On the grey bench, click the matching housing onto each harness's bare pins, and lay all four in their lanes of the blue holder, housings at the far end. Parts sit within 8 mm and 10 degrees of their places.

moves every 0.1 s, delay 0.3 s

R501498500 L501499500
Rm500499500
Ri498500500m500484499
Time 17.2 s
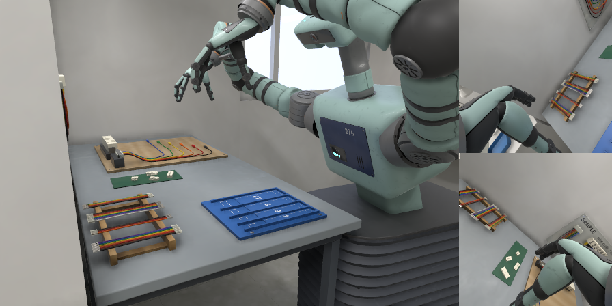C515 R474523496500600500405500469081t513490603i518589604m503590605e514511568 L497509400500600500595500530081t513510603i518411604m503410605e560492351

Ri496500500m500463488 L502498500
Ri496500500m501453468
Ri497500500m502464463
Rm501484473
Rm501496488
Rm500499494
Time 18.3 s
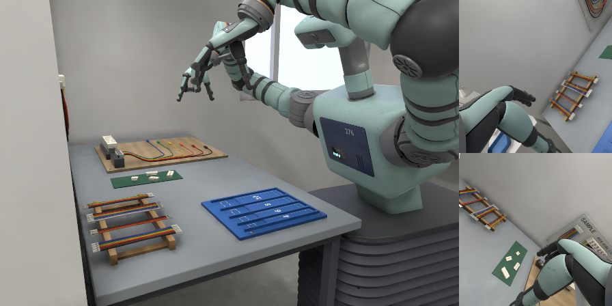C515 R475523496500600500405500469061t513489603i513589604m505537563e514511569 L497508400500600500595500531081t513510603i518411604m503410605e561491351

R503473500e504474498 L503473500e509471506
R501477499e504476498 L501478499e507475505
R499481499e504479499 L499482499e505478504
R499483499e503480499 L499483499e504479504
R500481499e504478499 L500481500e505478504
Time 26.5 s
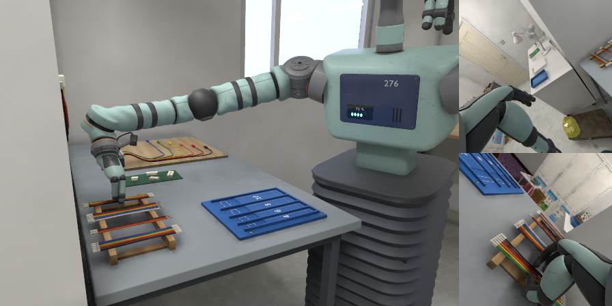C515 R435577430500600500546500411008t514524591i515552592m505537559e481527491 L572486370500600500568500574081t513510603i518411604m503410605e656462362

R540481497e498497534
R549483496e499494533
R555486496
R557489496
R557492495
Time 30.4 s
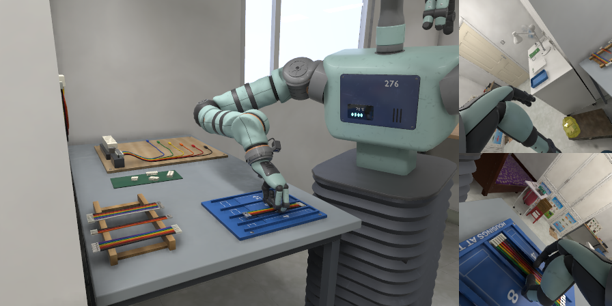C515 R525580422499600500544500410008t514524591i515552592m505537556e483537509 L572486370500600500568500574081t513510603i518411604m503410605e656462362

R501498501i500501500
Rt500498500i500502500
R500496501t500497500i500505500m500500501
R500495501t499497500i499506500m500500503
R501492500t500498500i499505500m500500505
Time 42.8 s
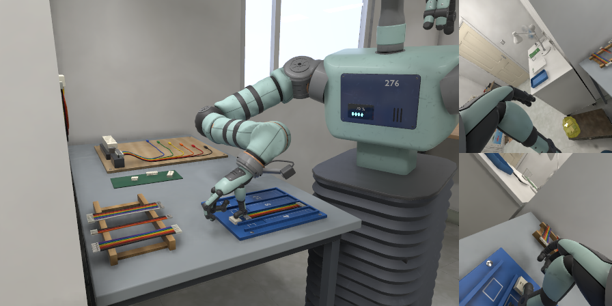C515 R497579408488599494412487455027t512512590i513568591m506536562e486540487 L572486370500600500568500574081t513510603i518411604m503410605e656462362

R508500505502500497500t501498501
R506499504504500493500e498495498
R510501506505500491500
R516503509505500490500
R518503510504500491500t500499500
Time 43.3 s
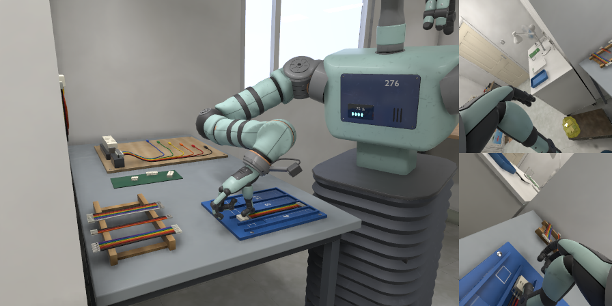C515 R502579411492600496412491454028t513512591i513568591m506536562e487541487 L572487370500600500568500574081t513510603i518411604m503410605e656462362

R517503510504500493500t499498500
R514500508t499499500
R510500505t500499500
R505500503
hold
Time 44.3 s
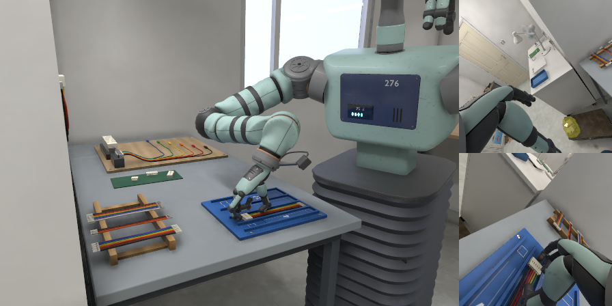C515 R512581416507600504411508454028t513511591i513568591m506536562e487540486 L572487370500600500568500574081t513510603i518411604m503410605e656462362

R514501508i500494500
R512502506i500488500
R509502505500500499500i501484500
Ri501480499
R507502504i502477499
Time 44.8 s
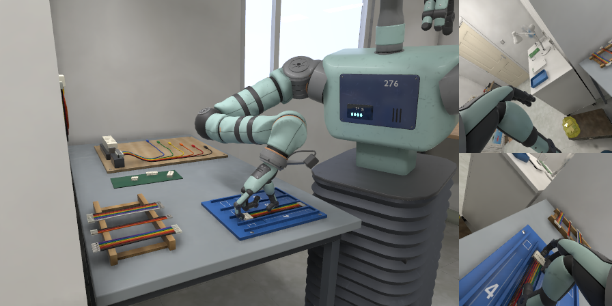C515 R516581418507600504411508455035t513511591i512581591m506536562e487540485 L572487370500600500568500574081t513510603i518411604m503410605e656462362

Ri502474498
Ri503472497
Ri503470496
Rt500500499i504469494
Ri504467493
Rt500501499i505466492
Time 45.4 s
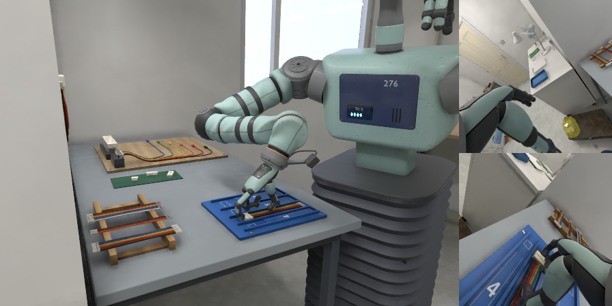C515 R516581418507600503411508455036t513510591i512581591m506536562e487540485 L572487370500600500568500574081t513510603i518411604m503410605e656462362

R508502504i505467491
R502501501
R495500498i505469490
R493499496
R492497495499500501500
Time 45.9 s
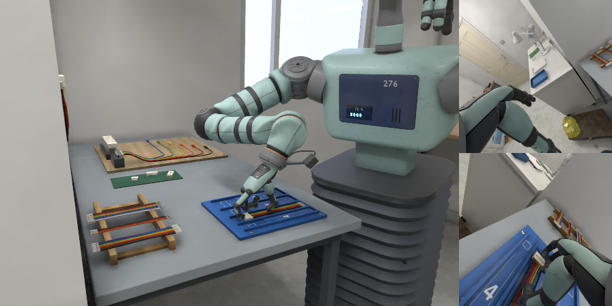C515 R515581418507600504411508455032t513511590i512575591m506536562e487540486 L572487370501600500568500574081t513510603i518411604m503410605e656462362

R489495494497500506500
R487495492495500511500t499499500i502489495
R486495492493500513500i500496497
R487496494493500512500i498513506
R492500497496500508500i497517507
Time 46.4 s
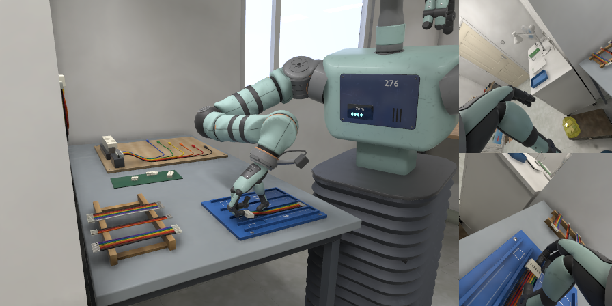C515 R508579414502600502411503454019t513511590i516549583m506536562e487540486 L573486371500600500568500574081t513510603i518411604m503410605e656462362

R497502499t501500500i497516506
R499501500i498510503
hold
R499501500
R498501499t501500500
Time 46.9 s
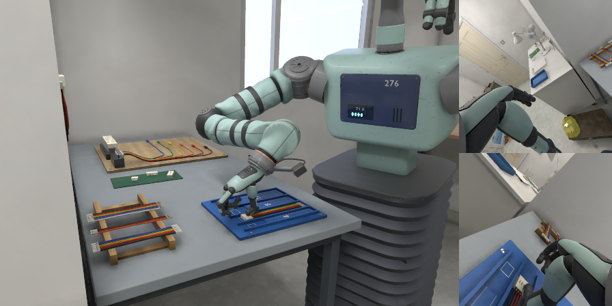C515 R503579411488599494412487455026t512511590i514562590m506536562e487541486 L572486370500600500568500574081t513510603i518411604m503410605e656462362

R497501499
hold
R499498501
R499494501
R502489502501500497500
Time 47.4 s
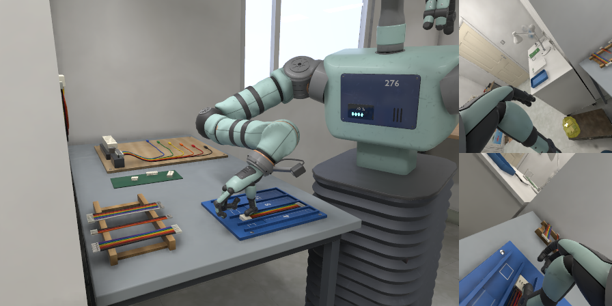C515 R502579411488599494412487455028t513511590i513567591m506536562e487540486 L572486370500600500568500574081t513510603i518411604m503410605e656462362

R507486504503500493500
R511489506504500492500
R513492507504500493500
R509496505503500495500
R503498502501500498500
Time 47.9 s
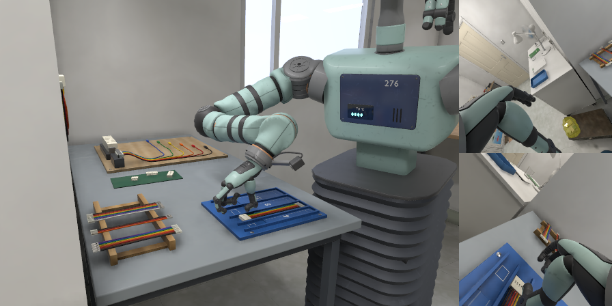C515 R504575412495600497411494455028t513511590i513567591m506536562e486538486 L572486370500600500568500574081t513510603i518411604m503410605e656462362

hold
hold
R495489498500490500500t500503500i500498500
R487481493500479500500
R474481486500470500500t500508499i501492499m500500499
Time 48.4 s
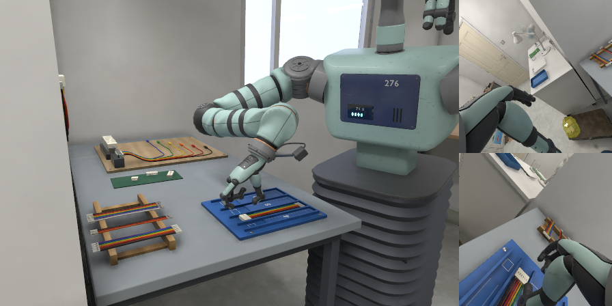C515 R507574413501600500411501454028t513511590i513567591m506536562e485537485 L572487370500600500568500574081t513510603i518411604m503410605e656462362

R462483480500464500500t500503500i500497500m500500501
R455486477499461500500t500505499i501494499m500500499
R453491476499460500500t500498501i500501501m500500501
R453495475499460500500t500499500i500498500
R454497475498460500500i499503501
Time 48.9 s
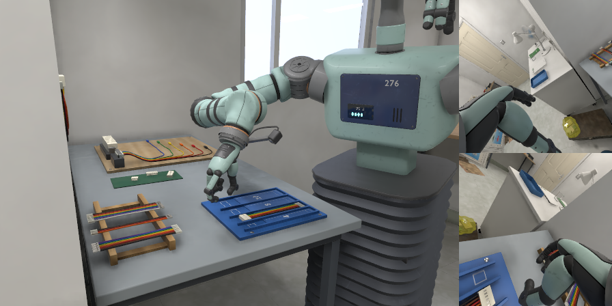C515 R494566406501600502444502417020t513517590i514562591m506536562e482533494 L572486370500600500568500574081t513510603i518411604m503410605e656462362

R455501476498462500500t500499500
R457506477499464500500
R468510482499468500500i500501500
R481514488499474501500
R492511495499484501500
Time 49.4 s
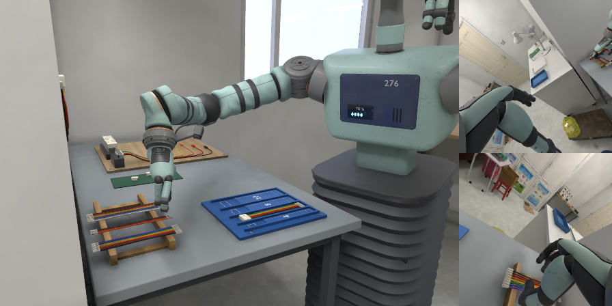C515 R465566391500600501522501403021t513516590i513563592m506536563e484529480 L572486370500600500568500574081t513510603i518411604m503410605e656462362

R500503500500494501500
hold
hold
hold
hold
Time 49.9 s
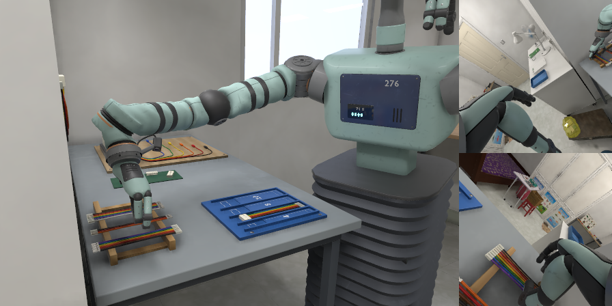C515 R460571387500600500547500411022t513515590i514563591m506536563e490526466 L572486370500600500568500574081t513510603i518411604m503410605e656462362

R502499501
R503499501
hold
hold
R501508502500500499500
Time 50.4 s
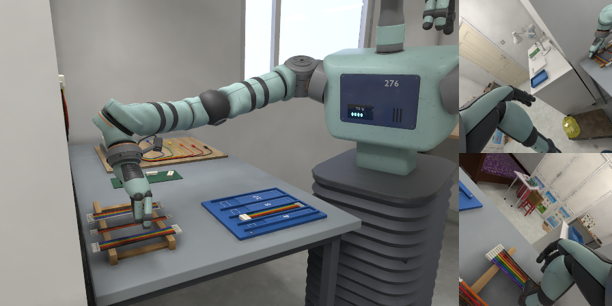C515 R460571387499600500546500411022t513515590i514563591m506536563e490526466 L572487370500600500568500574081t513510603i518411604m503410605e656462362

R500517503
R500516502
R501511502
R502505502
hold
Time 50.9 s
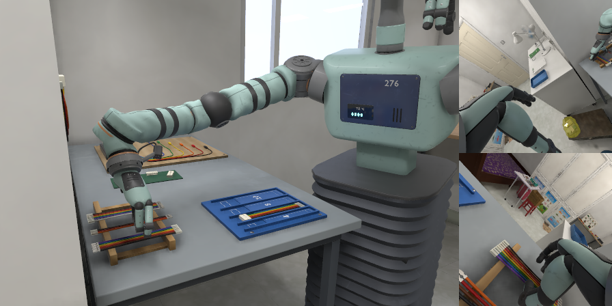C515 R460577387501600500547500411022t513515590i514563591m506536563e491528464 L572487370500600500568500574081t513510603i518411604m503410605e656462362

hold
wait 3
R501497502
hold
hold
hold
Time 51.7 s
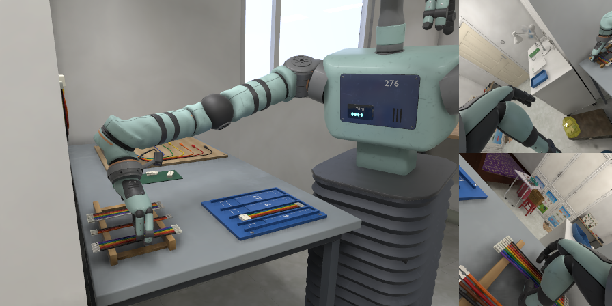C515 R460579388500600500546500411022t513515590i514563591m506536563e492528463 L572487370500600500568500574081t513510603i518411604m503410605e656462362

Rt501505500i501495500
hold
R502498502i501495500
Ri500495500
Rt500502500i500495500
Rt500502500i500495500
Rt500499500i500499500
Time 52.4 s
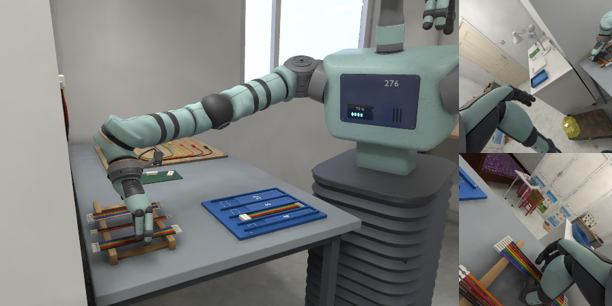C515 R460578388500600500546500411015t514520590i515558591m506536563e492528464 L572487370500600500568500574081t513510603i518411604m503410605e656462362

Rt500501499i500498499m500500499
R502496502t500502499m500500497
R503493503t500504499i500497499
R505489505m500500497
R508485507i501496499m500500497
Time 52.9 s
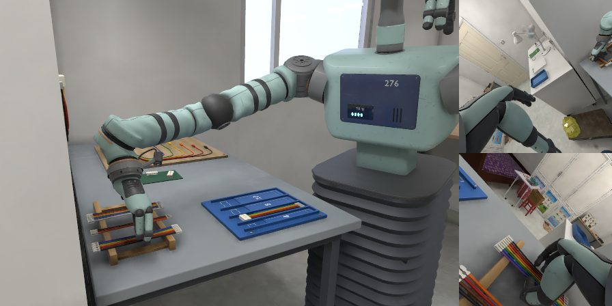C515 R460578388500600500546500411013t514520591i514555592m506536562e491528464 L572487370500600500568500574081t513510603i518411604m503410605e656462362

R516482512i501495498
R527480519m500500498
R536481526
R542485530
R545489532
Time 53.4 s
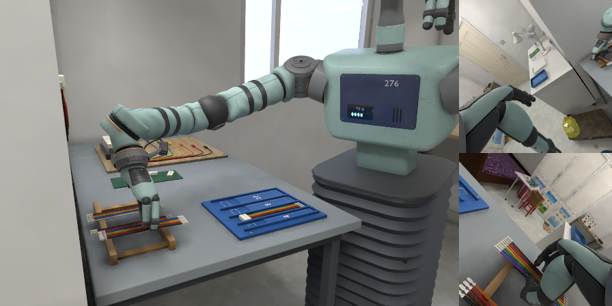C515 R465571391500600500546500411012t514521591i515555592m506536557e486532477 L572487370500600500568500574081t513510603i518411604m503410605e656462362

R546491532
R546494532
R546496532
R546498532
R546500532
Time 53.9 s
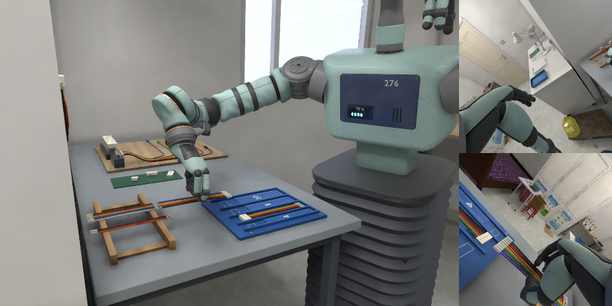C515 R488565408499600500546500411012t514521591i515555592m506536557e482534501 L572486370500600500568500574081t513510603i518411604m503410605e656462362

R546504532
R545508531
R538511526
R527514518
R515512510500500500500
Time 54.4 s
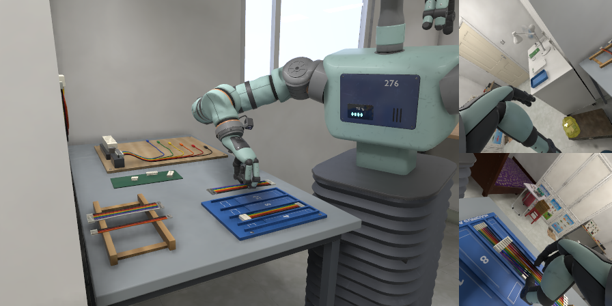C515 R514567425499600500546500411012t514521591i515555592m506536557e483534516 L572486370500600500568500574081t513510603i518411604m503410605e656462362

R506505504
hold
hold
hold
hold
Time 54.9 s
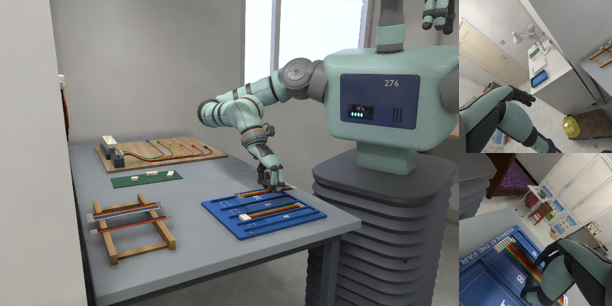C515 R524572432500600500546500411012t514521591i515555592m506536557e485537519 L572486370500600500568500574081t513510603i518411604m503410605e656462362

hold
R500499500
R500500500
hold
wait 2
R500507501500501500500
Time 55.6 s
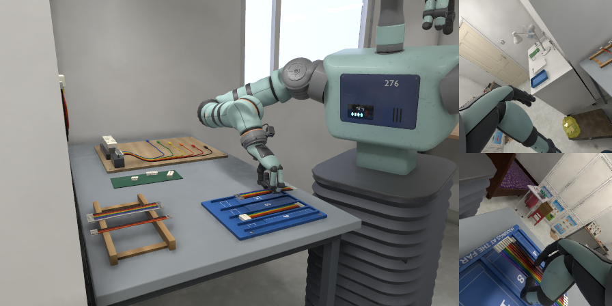C515 R523572432500600500546500411012t514521591i515555592m506536557e485537519 L572486370500600500568500574081t513510603i518411604m503410605e656462362

R499516502e507514504
R499515502
R500510501
R501506500
R501503500
hold
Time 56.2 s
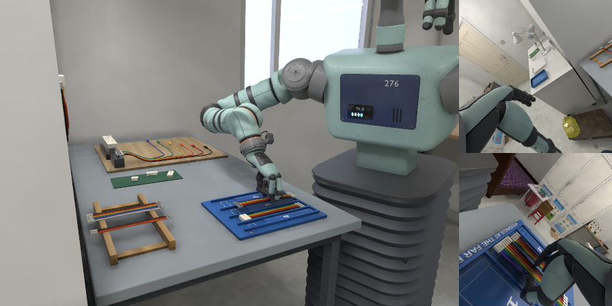C515 R523578432500600500546500411012t514521591i515555592m506536557e488542521 L572486370500600500568500574081t513510603i518411604m503410605e656462362

hold
R501499501t500501499i500498499
R501498501t501500500i500499500
Rt500499500i500501500
R501497501t499498500i500502500
